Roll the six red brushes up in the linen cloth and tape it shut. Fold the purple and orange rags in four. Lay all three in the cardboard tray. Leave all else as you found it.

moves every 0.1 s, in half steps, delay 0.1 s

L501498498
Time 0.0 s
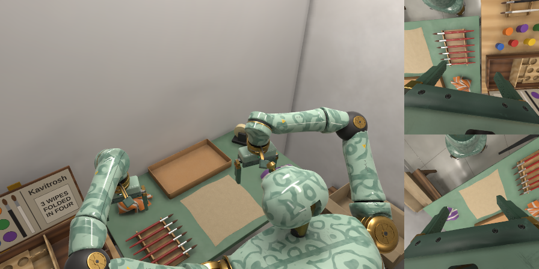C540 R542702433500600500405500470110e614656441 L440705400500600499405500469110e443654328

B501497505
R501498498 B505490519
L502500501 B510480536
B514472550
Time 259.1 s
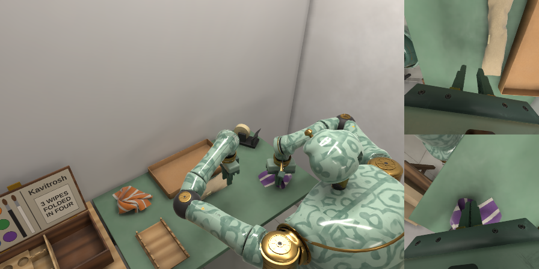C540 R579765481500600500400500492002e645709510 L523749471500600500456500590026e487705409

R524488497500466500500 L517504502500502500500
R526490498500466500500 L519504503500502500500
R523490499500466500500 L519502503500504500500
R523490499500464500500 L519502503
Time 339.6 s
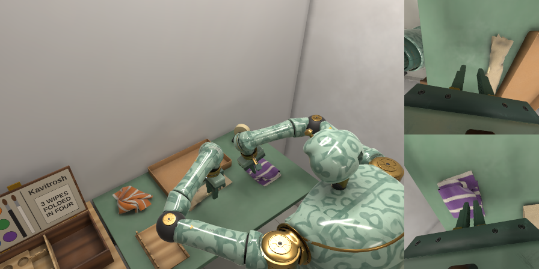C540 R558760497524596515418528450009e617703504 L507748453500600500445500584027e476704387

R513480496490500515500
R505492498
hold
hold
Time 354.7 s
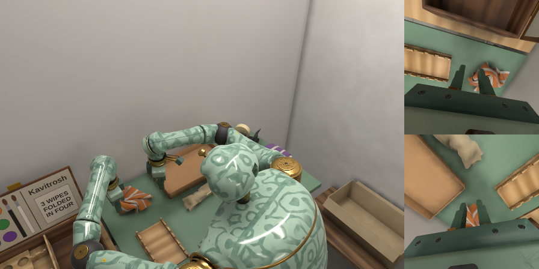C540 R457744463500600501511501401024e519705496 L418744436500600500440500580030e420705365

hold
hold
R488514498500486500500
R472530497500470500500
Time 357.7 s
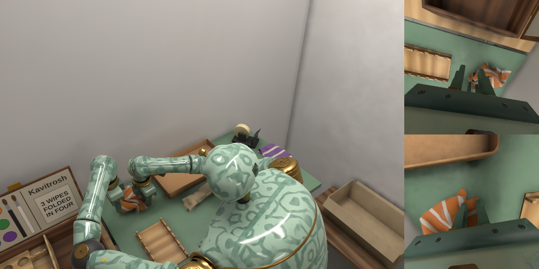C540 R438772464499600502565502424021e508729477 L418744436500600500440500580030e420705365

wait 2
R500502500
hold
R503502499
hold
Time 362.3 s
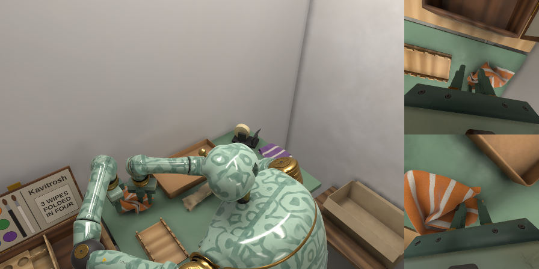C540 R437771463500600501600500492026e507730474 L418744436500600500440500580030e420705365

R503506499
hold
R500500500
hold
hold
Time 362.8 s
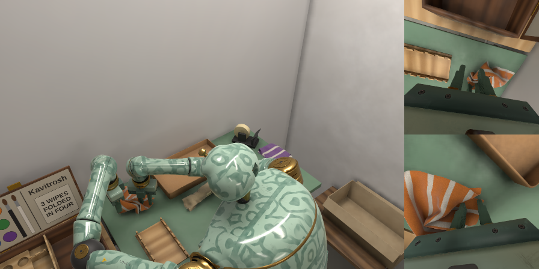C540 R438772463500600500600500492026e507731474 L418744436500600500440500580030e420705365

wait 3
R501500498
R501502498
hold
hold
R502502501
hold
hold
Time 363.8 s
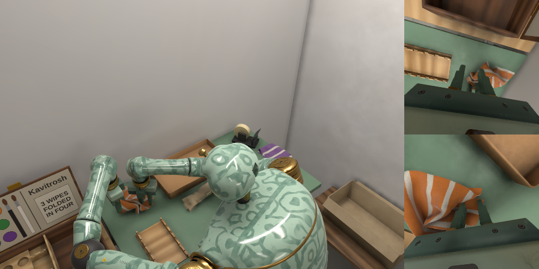C540 R438772463500600501600500492026e507731474 L418744436500600500440500580030e420705365

R500504500
R500504500500500500495
hold
R497502501500500500492
hold
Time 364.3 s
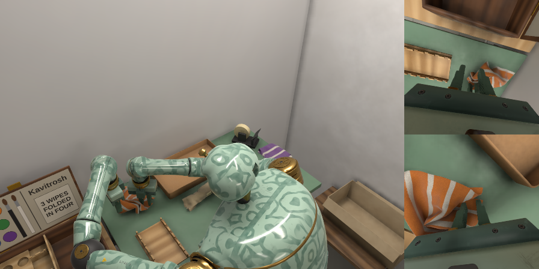C540 R437772463500600501600500492016e507731474 L418744436500600500440500580030e420705365

R498502499498500499497
R496502500
R496504500500500500497
R496504498
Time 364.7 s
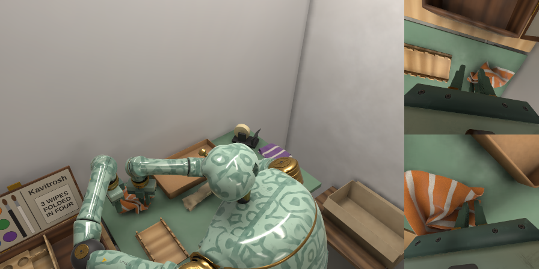C540 R436772463500600500600500492010e506730473 L418744436500600500440500580030e420705365

R498502499500500500497
R496502500
R496504500500500500497
hold
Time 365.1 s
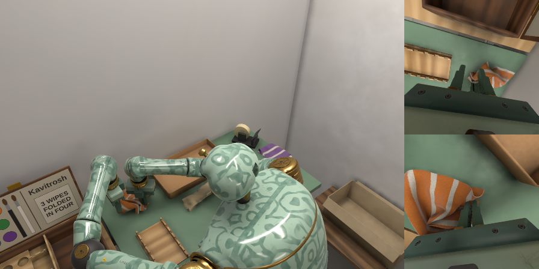C540 R435772463500600500600500492002e506730472 L418744436500600500440500580030e420705365

R498504499500500500505
R498504499500500500495
R498502499
hold
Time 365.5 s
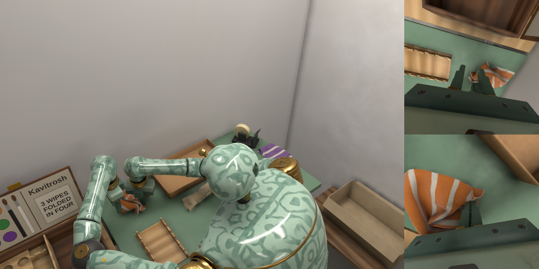C540 R435772463500600500600500492002e505729472 L418744436500600500440500580030e420705365

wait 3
R500504500
hold
hold
R504494500500504500500 L499502502500502500500
R508488497500510500500 L499504502500504500500
R513484498500514500500 L500506504500506500500
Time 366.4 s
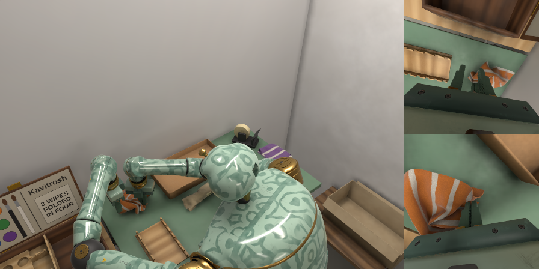C540 R435772463500600501599500490002e506729473 L418744436500600500441500581030e420705365

R517484498498518499500 L499508506500508500500
R525488495498524499500 L497512510500510500500
R531494492500530500500e520510522 L494514511500514500500
R536496492501532498500e522510523 L495516513500516500500
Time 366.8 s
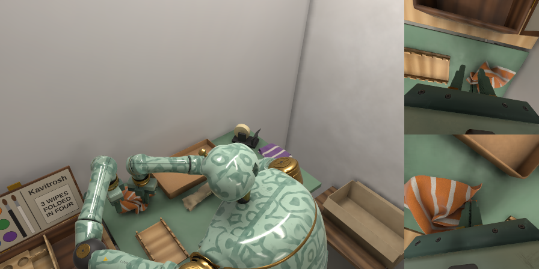C540 R439769462499600500597501474002e509730477 L417746438500600500447500585030e421707367

R536496492499534497500 L495518513499516502500
R536498492498534499500 L494516512501516503500
R536498492498534499500 L495516513502516501500
R536496492499534497500 L495516513500516500500
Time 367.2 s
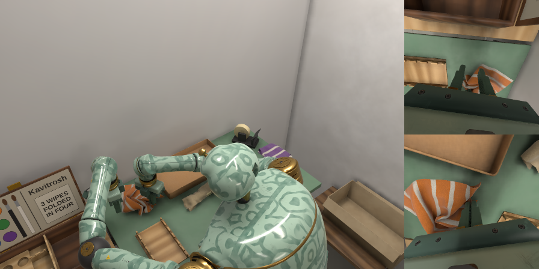C540 R447768461499600501587501451002e514730484 L416750441500600500458500591030e422711371

R533496493499532497500 L494516515500516500500
R534496491498532499500 L494518515502514501500
R536496492498534499500 L494518512502514501497
R535496493498534499500 L495516513502516501497
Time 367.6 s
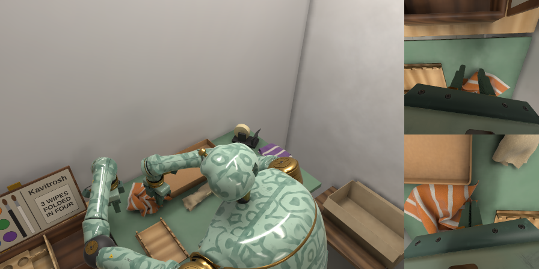C540 R454768459500600501572501431002e519728489 L414754444500600500468500595029e424714374

R531496492498532499500 L496516512500516500500
R519498494501520498500e509498509 L498510508
R508498497
hold
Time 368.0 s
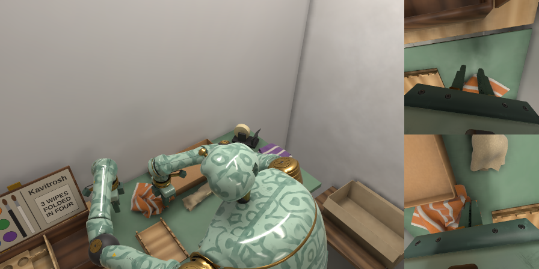C540 R459767458500600500558500418002e521727492 L413757447501600500477500597027e426716376

hold
R496480500499498502500 L505482482501490503500
R489462499 L508466468500480500500
R487454495500498500500 L509458462500476500500
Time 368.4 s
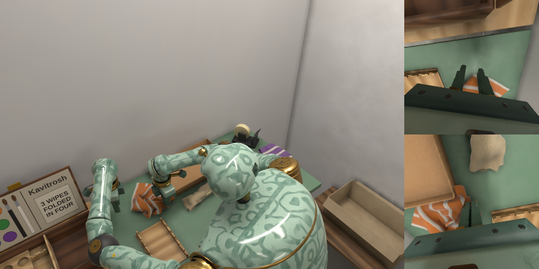C540 R459764458500600500558500419002e520724492 L414755444500600500472500596027e424714372

R488456496501496498500 L511460463500474500500
R490456497 L511462463498474499500
R490452497500498500500 L511464463499476497503
R490442497501498503500 L511470465499480497500
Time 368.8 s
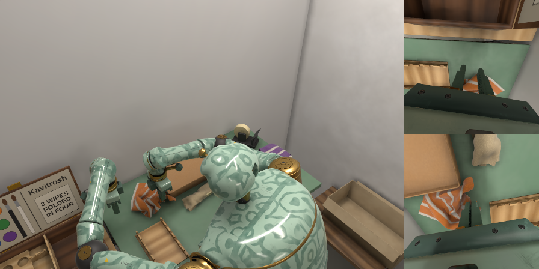C540 R456755457501600500560500420002e516715492 L416747437499600500454499589027e420707364

R492434498503498504500e491456500 L512476468498486499500
R496428500504498505500e492450498 L512482472498488499500
R496424500504498505500e496442500 L511486474500488500500
R496422498504498505500e496440498 L513486475500490500500
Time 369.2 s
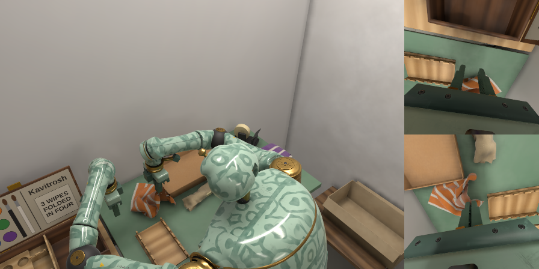C540 R454740457497600502561503421002e515704492 L418742430500600500444500583030e418703358

R496424498504498505500 L513486475498490499503
R496424500504498505500 L513486475498488499500
R496424500504498505500e505430491 L511488474500488500503
R496424500504498505500e505428487 L511488474501490498500
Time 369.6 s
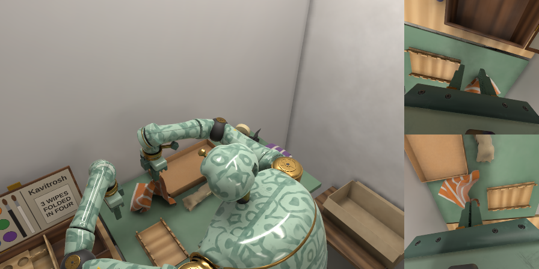C540 R453724457494600505563508422002e514690490 L420739425499600500437500578035e417700353

R496424498504498505500e506436485 L510486476501490498500
R496422498503498506500e502448483 L512486477498490499500
R496424500503498506500e504442479 L513488475498490499503
R496424500504498505500 L511488474500488500500
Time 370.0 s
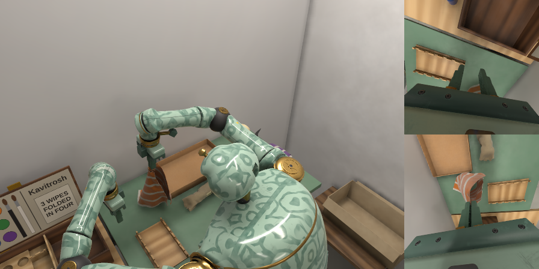C540 R451707457490599508563512424002e515676486 L423737420500600500432500573038e416697348

R496422498506498505500 L513486475500488500500
R496424498506498505500 L513488475500490500500
R496424500504498505500e510442464 L512488477500490500503
R496424500503498506500 L510488476498490499500
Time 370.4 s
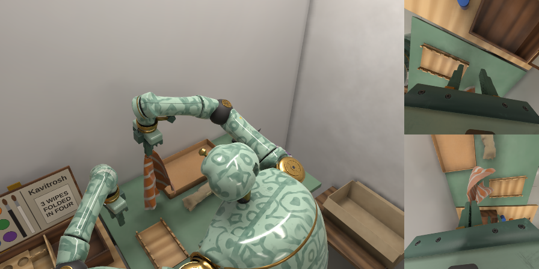C540 R450690457487599511564517425002e517664479 L425734414500600501426499567041e416695343

R496428498503498506500 L510488476498490499500
R498454499 L507490486
hold
R499500502502500501500 L500500500
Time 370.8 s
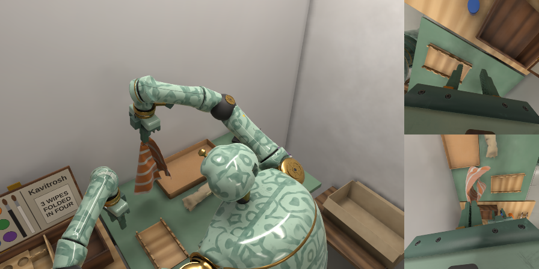C540 R450678457484598513564520426002e518658474 L427732410500600500422500563040e416693340

hold
hold
hold
hold
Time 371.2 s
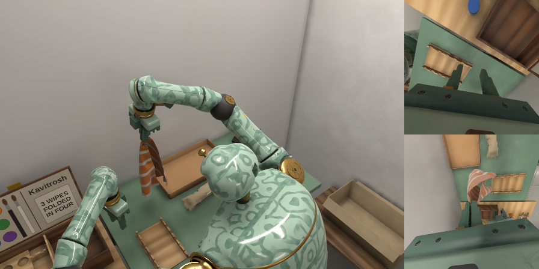C540 R449678457484598513565521426002e518658474 L427732410500600500422500563040e416693340

hold
hold
hold
hold
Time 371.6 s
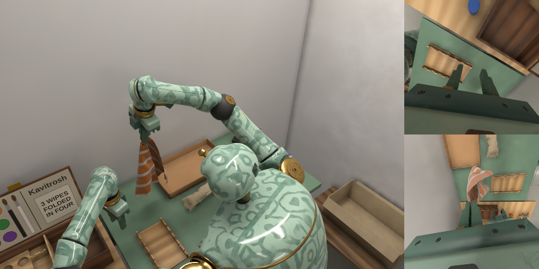C540 R449678457484598513565521426002e518658474 L427733411500600500422500563040e416693340

hold
hold
hold
hold
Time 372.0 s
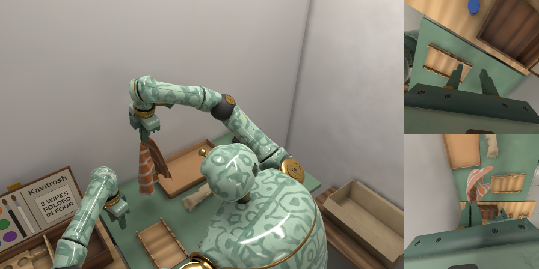C540 R449678457484598513565521426002e518658474 L427733411500600500422500563040e416693340

hold
hold
hold
hold
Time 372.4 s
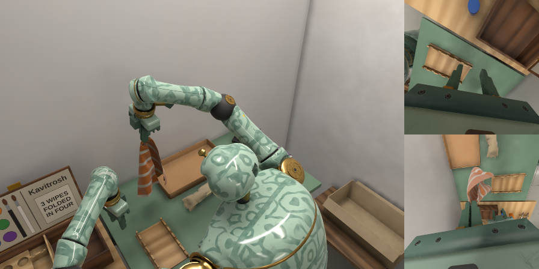C540 R449678457484598513564521426002e518658474 L427733411500600500422500563040e416693340

hold
hold
hold
hold
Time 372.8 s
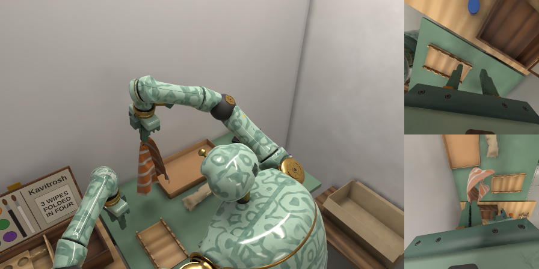C540 R449678457484598513564521426002e518658474 L427733411500600500422500563040e416693340

hold
hold
hold
hold
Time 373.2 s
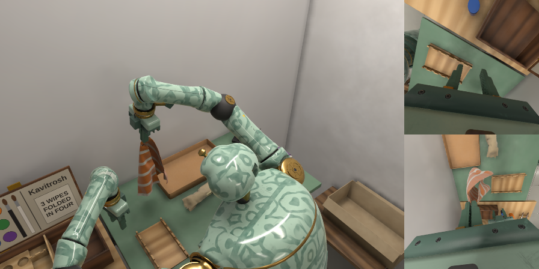C540 R449678457484598513564521426002e518658474 L427733411500600500422500563040e416693340

hold
hold
hold
hold
